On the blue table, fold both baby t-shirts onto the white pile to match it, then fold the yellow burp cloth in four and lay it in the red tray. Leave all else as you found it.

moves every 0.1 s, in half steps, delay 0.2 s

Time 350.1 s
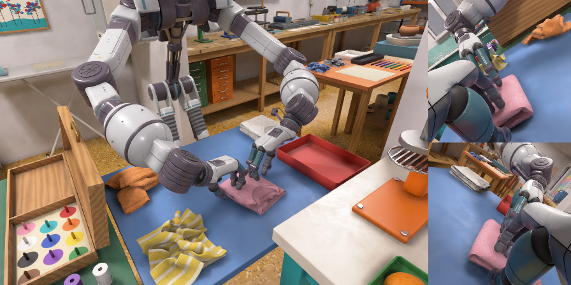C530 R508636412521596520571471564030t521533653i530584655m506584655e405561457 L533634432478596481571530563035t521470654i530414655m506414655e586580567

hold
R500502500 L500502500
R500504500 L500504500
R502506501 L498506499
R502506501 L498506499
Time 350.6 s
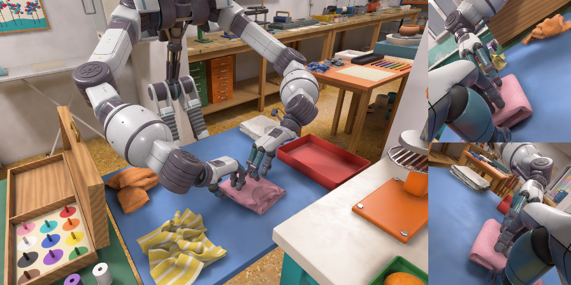C530 R508636412521596520571471564030t521533653i530584655m506584655e405561457 L533634432478596480571530563035t521470654i530414655m506414655e586580567

R502506501 L498506499
R502506501 L501506498
R502508501 L500508497t500501500
R502508501
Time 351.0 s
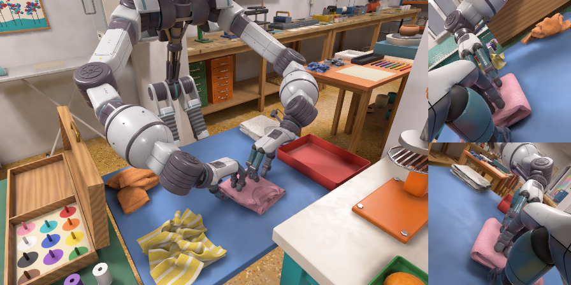C530 R508637412521596520571471564030t521533653i530584655m506584655e406562457 L533635432478596480571530563035t521470654i530414655m506414655e585581567

R502508501 L500506500
R502510501
Lt500501500
R502508501t500499500
R502508501501500498500 L500506497t500502500
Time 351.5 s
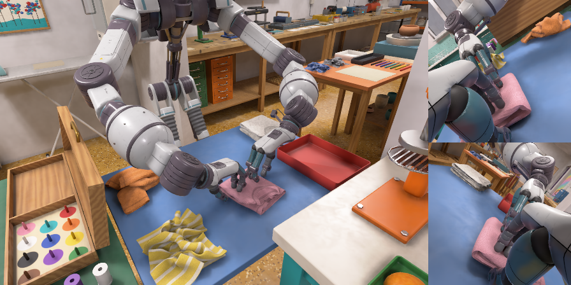C530 R508638412521596519571471564029t521534653i530584655m506584655e406562457 L533635432478596481572529563035t521470653i530414655m506414655e585581566

Rt500498500
Lt500502500
Rt500501500i500498500m500498500 Lt500499500i500502500m500502500
Rt500502500m500499500 L498508499t500498500m500501500
R503506502t501510498i500493498m500497499 Lt501490498i500507498m500503499
Rt502520494i500487496m500493497 L498506496t502480495i500513497m500507498
R503504502t502523493i500485495m500492497 L496504495t502477494i500515496m500508497
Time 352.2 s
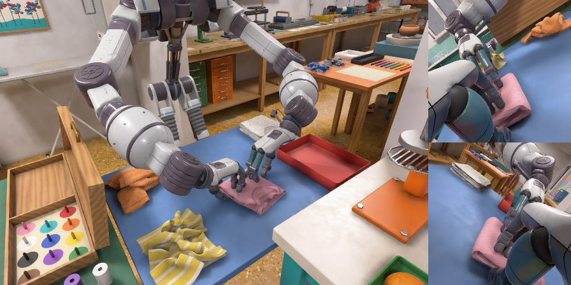C530 R508638412521596519571471564029t521533653i530583655m506583655e406562457 L533635432478596481571529564035t521470653i530415655m506415655e585581566

R502500501t502524491i500484495m500491497 Lt502475491i500517495m500510497
R502500501t502519492i500486495m500492497 L496500499t502479492i499515495m501509497
R503504502t502518493i499485495m500493498 L497504498m501508498
R503506502t502518492i499484494m500493498 L497506498t502483494i499515495m500507499
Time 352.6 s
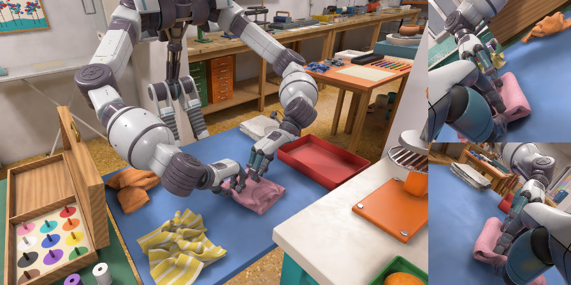C530 R509639413522596520571471564002t523552648i530572652m506576652e406563457 L532636431478596481571529563002t523448648i530428652m506423652e584581566

R502508501t502519492i499483494m500493499 L498506496t502482493i500517494m500507499
R502506501t503520491i500481493m501493498 L497506498t503481492i500518493m500507498
R503506502t503521491m501493498 L497506498t503480492i500520493m500508498
Ri500480493m501493498 L497504498
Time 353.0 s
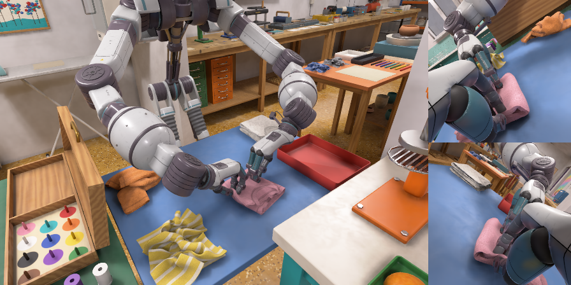C530 R509639413522596520571471564000t522553648i529572653m506572652e406563457 L532636431478596480571530563000t523447648i529428653m506428652e583582565

R502508501t503522491m500493498 L498504496t503479490
R502508501t503523490i499480492m500493497 L498506496t503477490i500522492m501508497
R503508502i499479491m500492497 L496506495i500522491
Rt503524489 Lt503476489m501508497
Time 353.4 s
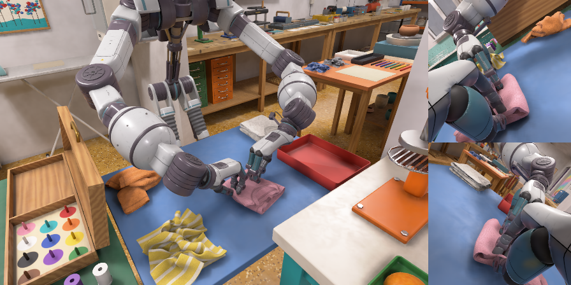C530 R510639414522596520571470564000t523552649i530571653m506570652e407563457 L531636431478595480571530563000t523447649i529428654m506431652e583582565

R502506501 L500506497t503475489i500523491m500508497
Rt503525489
Li500523490
Rm500492497 L501508498t503473488i500524490m501509496
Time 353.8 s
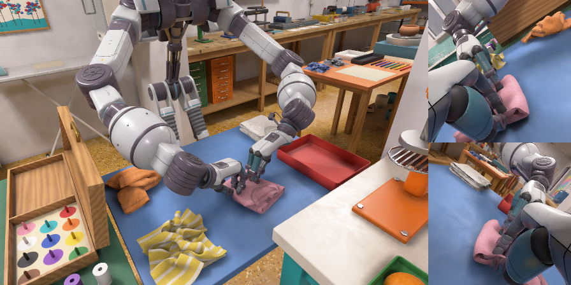C530 R510639414522596520571470564000t523553650i530571654m506569652e407564457 L530636430478595480571530563000t523448650i529429654m506432653e583582564

Ri499478491
hold
Ri500477491 Lt503473487i493520491m500509496
Rm501492497
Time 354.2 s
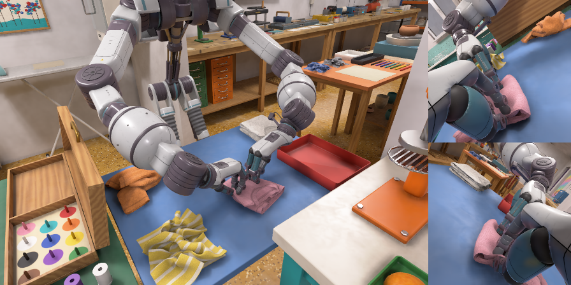C530 R510639414522596520571470564000t522553650i528572654m505568652e406563457 L530636430478595480571530563000t523447651i537433654m506432653e582582564

Rt504526488 Lm500510496
Ri500477490m501492497 L501508498i497521490
Rt503527488 Lt506473488i498522490
Rm501491496
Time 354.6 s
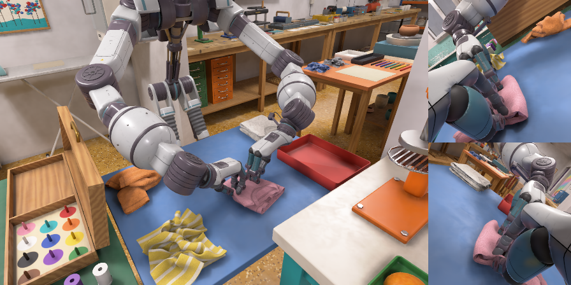C530 R510639414522596520571470564000t522552650i529571654m506568653e406563457 L530636430478595480571530563000t520446650i531432654m505433653e582582564

L501506498i491515493
R500502500i502476490 L503500500t505473487m502511495
R500494500 L503494500t505473487i491516493
R502484501 L501484498i494518491
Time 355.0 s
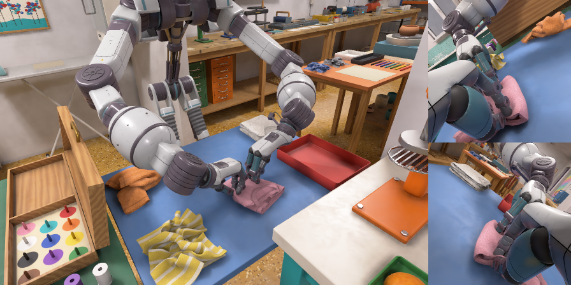C530 R510639414522596520571470564000t522553651i527571654m506568653e406563457 L530636430478595480571530563000t520445650i536436653m505433654e582582564

R502476501t503527487 L500478497t507473487i495519491
R500472500500502500500t503528487m500491496 L501472498
R500470500502502501500 L503470500502502501500
R501470498503502502500 L504468498503502502500i491513494m500513494
